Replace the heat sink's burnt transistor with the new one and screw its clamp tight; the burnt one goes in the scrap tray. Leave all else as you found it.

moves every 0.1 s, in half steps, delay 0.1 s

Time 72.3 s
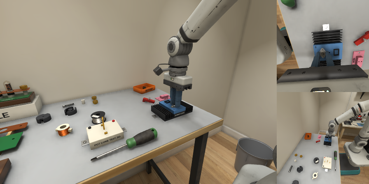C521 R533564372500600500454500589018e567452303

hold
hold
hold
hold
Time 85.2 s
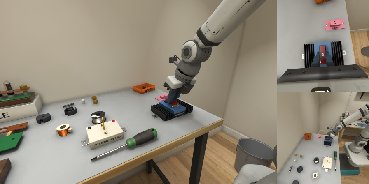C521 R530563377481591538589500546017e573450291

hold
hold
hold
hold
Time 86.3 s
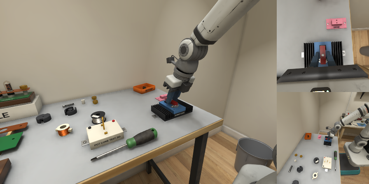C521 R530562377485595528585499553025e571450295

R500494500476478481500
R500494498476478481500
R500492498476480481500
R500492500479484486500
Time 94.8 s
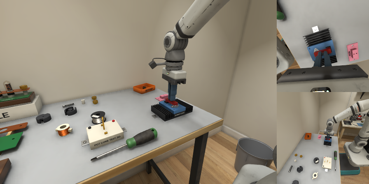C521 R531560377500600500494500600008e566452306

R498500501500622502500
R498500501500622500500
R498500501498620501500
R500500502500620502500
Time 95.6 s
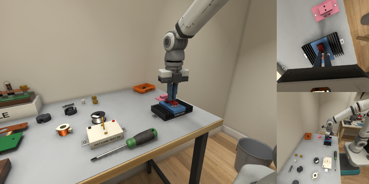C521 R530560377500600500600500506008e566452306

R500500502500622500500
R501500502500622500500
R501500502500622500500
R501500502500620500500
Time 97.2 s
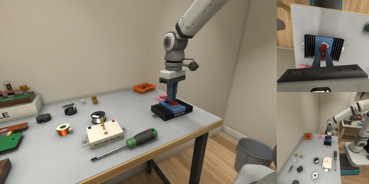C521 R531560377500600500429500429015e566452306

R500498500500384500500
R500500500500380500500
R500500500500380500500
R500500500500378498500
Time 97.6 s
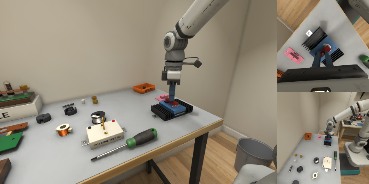C521 R530560377500600500502500400015e566452306

R500500500500378498500
R500500500500378500500
R500500500500378500500
R500500500500378500500
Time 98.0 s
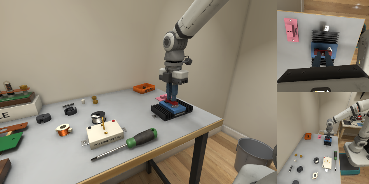C521 R531560377500600500576500435015e566452306

R500500500500380500500
R500500500500380500500
R500498500502378500500
R500498500502378500500
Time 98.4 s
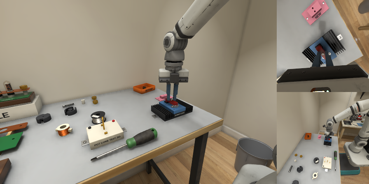C521 R530560377500600500599500513015e566452306

R500500500500378498500
R500500500500380498500
R500500500500378500500
R500498500500378500500
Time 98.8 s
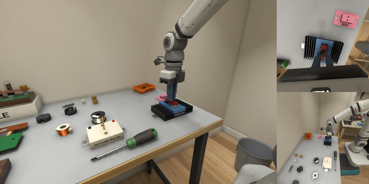C521 R530560377500600500566500575015e566452306

R500500500500378500500
R500500500502380499500
R502500500502380500500
R500500500500378500500
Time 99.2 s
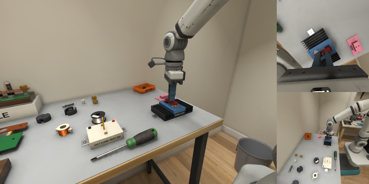C521 R530560377500600500488500599015e566452306

R500500500500378498500
R500500500500378498500
R500498498502380500500
R500500500500380500500
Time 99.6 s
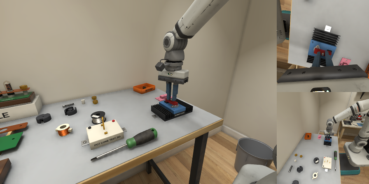C521 R530560377500600500413500549015e566452306

R500500500500378500500
R500500500500386500500
R500498500500426500500
R500498500500468500500
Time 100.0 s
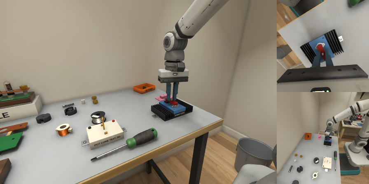C521 R530560377500600500402500482015e566452306

hold
hold
hold
R500500500502502500485
hold
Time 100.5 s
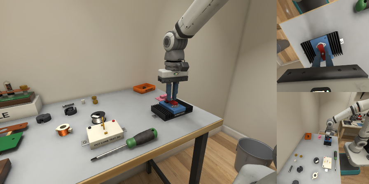C521 R530560377500600500403500476015e566452306

R500500498500500500500
hold
hold
hold
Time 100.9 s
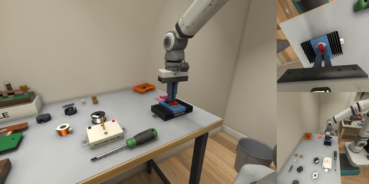C521 R530560377500600500403500476008e566452306

R500500500500524500500
R500500500500570500500
R500500500500606500500
R500500500500620502500
R500500500500620502500
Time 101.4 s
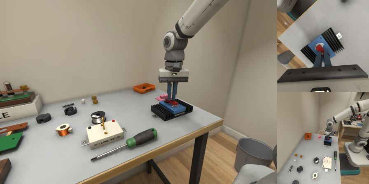C521 R530560377500600500403500526008e566452306

R500500500498620501500
R500500500498620500500
R500500500500622500500
R500500500500622500500
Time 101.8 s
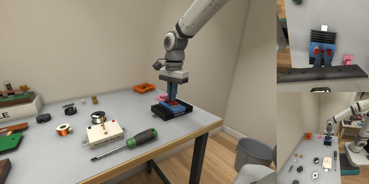C521 R531560377500600500445500583008e566452306

R500500500500622502500
R500500500500622502500
R500500500500622500500
R500500500498620500500
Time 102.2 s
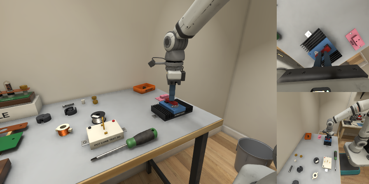C521 R531560377500600500535500594008e566452306

R500500500498620501500
R500500502500622502500
R500500502500622500500
R500500502500622500500
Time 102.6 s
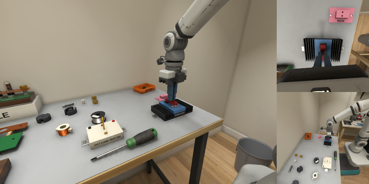C521 R531560377500600500589500546008e566452306

R500500502500622500500
R500500502500622500500
R500500502500620500500
R500500502500620500500
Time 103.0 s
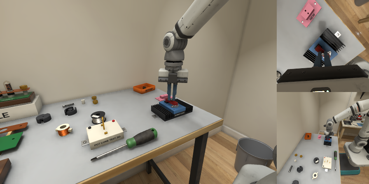C521 R530560377500600500589499455008e565452306

R500500502502622500500
R500500500502622500500
R500500500500622500500
R500500500500620502500
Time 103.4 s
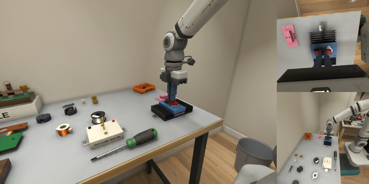C521 R530560377500600500527500404008e565452306

R500500500500620502500
R500500500500622500500
R500500500500622500500
R500500500500596500510
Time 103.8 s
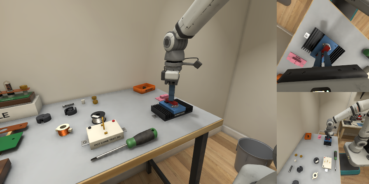C521 R530560377500600500447500415008e565452306

R500500500500552500507
hold
hold
R500500500500474500500
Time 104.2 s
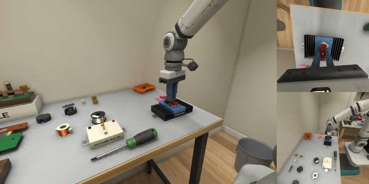C521 R530560377500600500422500438015e565452306

R500500500500430500500
R500500500500394500500
R500500500500380500500
R500498500500380500500
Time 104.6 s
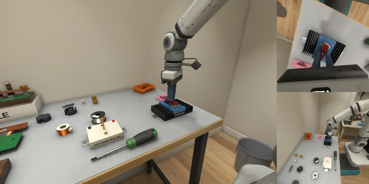C521 R530560377500600500462500408015e565452306

R500498500500380500500
R500500500500378500500
R500500500500378500500
R502500500500378500500
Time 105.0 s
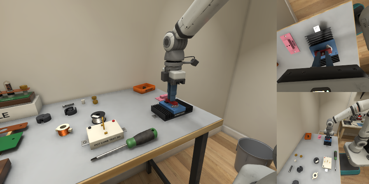C521 R530560377500600500543500410015e565452306

R502500500500380500500
R500500500502380500500
R500500500502378500500
R500498498500378498500
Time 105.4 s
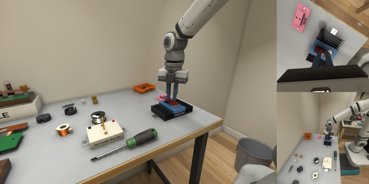C521 R530560377500600500596500471015e566452306

R500500500500378498500
R500500500500378500500
R500500500500378500500
R500498500500380500500
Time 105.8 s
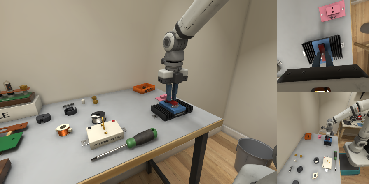C521 R530560377500600500585500552015e566452306

R500500500502380499500
R500500500502380500500
R500500500500378500500
R500498500500378498500
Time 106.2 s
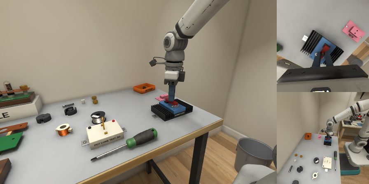C521 R530560377500600500519500598015e566452306

R500500500500378498500
R500500498500378500500
R500500500500380500500
R500500500502380500500
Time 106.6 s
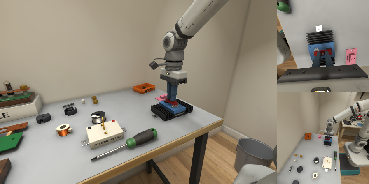C521 R530560377500600500440500580015e565452306

R500498500502378500500
R500500500500378500500
R500500500500378500500
R500500500500404500500
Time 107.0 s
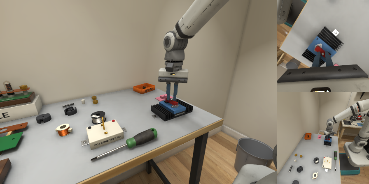C521 R530560377500600500400500509015e565452306

R500498500502448500500
hold
hold
hold
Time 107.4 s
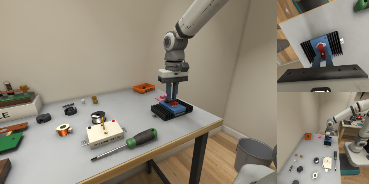C521 R530560377500600500403500476015e566452306

R500500500500500500485
hold
hold
hold
R500500500500508500500
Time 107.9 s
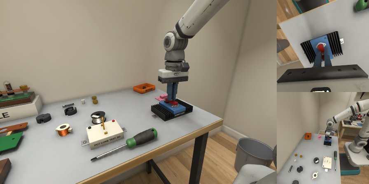C521 R530560377500600500403500475008e566452306

R500500500498548500500
R500500500498590500500
R500500500500616500500
R500500500500620500500
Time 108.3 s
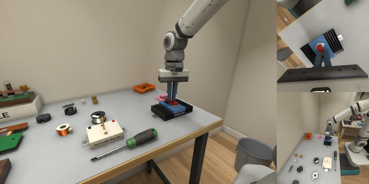C521 R530560377500600500400500506008e566452306

R500500500500620500500
R500500500500620502500
R500500500500622502500
R500500500500622502500
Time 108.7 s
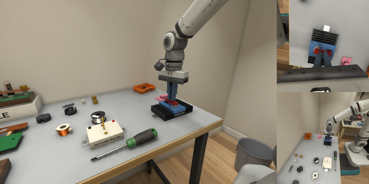C521 R531560377500600500445500583008e566452306

R500500500498622500500
R500500500498622500500
R500500500500622500500
R500500500500620500500
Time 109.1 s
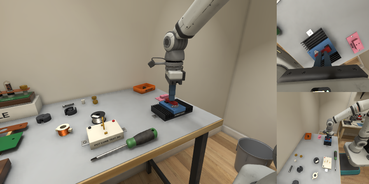C521 R531560377500600500526500597008e566452306

R500500500500620502500
R500500502500622502500
R500500502500622502500
R500500502500622500500
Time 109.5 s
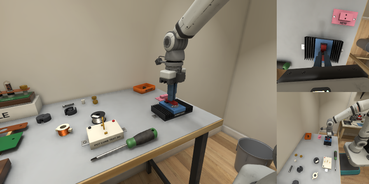C521 R531560377500600500589500546008e566452306

R500500502500620500500
R500500502500620500500
R500500500500622502500
R500500500500622502500
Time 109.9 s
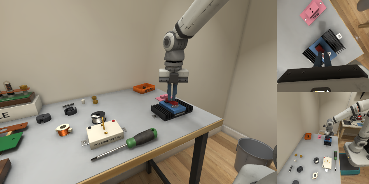C521 R530560377500600500594500465008e566452306

R500500500500622500500
R500500500500622500500
R500500500500622500500
R500500500500620502500
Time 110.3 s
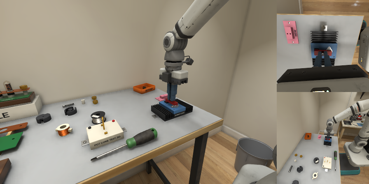C521 R530560377500600500537500407008e566452306

R500500500500620502500
R500500500500622502500
R500500500500622500500
R500500500498614500510
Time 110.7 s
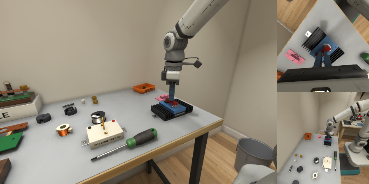C521 R530560377500600500456500410008e566452306

R500500500498574500507
R500500500500532500500
hold
R500500500500492500500
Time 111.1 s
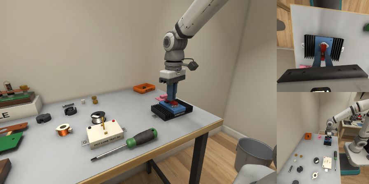C521 R530560377500600500422500438015e566452306

R500500500500452500500
R500500500500410500500
R500500500500384500500
R500500500500380500500
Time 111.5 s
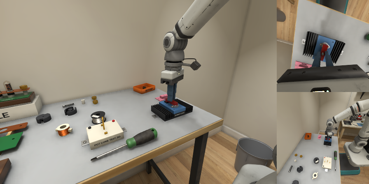C521 R530560377500600500452500412015e565452306

R500500500500378500500
R500500500500378500500
R500500500500378500500
R500500500502380500500
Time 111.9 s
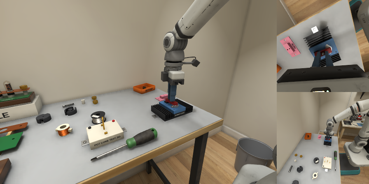C521 R530560377500600500533500406015e565452306

R502498500502380500500
R502498500500380498500
R500500500500378498500
R498500500500378500500
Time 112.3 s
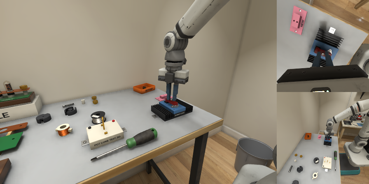C521 R531560377500600500588500452015e566452306

R500500498500378500500
R500500500500378500500
R500500500500378498500
R500498500500380500500
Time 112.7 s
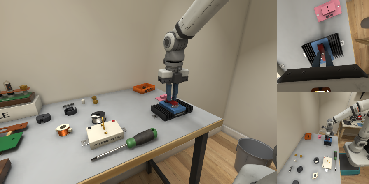C521 R530560377500600500590500543015e565452306

R500498500500380500500
R500500500502380500500
R500500500502378500500
R500500500500378498500
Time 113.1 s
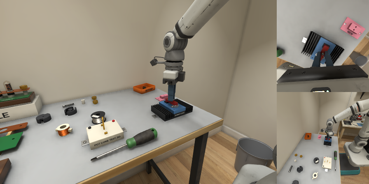C521 R530560377500600500529500596015e566452306

R502500500500378498500
R500500500500378500500
R500500498500378500500
R500500500502380500500
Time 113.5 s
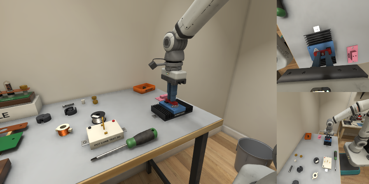C521 R530560377500600500448500586015e565452306

R500500500502380500500
R500498500500380500500
R500498500500378498500
R500500500500386500500
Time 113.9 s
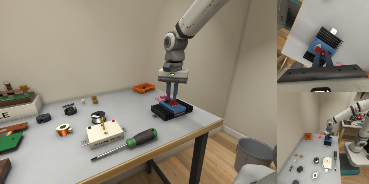C521 R530560377500600500405500530015e566452306

R500500500500424500500
R500500500500468500500
hold
hold
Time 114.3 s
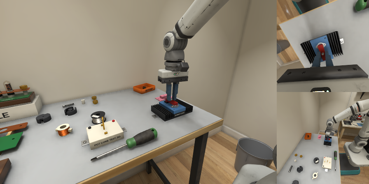C521 R530560377500600500403500475015e565452306

R500500500500500500485
hold
hold
hold
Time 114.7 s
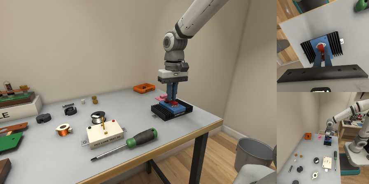C521 R530560377500600500403500475008e565452306

hold
hold
R500500500500508500500
R500500500500548500500
R500500500500590500500
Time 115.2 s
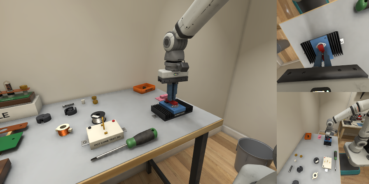C521 R530560377500600500402500479007e565452306

R500500500500616502500
R500500500500620502500
R500500500500622500500
R500500500500620500500
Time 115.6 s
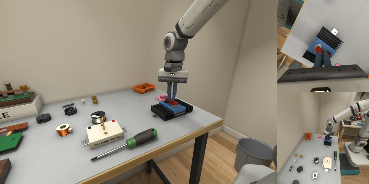C521 R531560377500600500416500554007e566452306

R500500500500620500500
R500500500500622502500
R500500500500622502500
R500500500500622502500
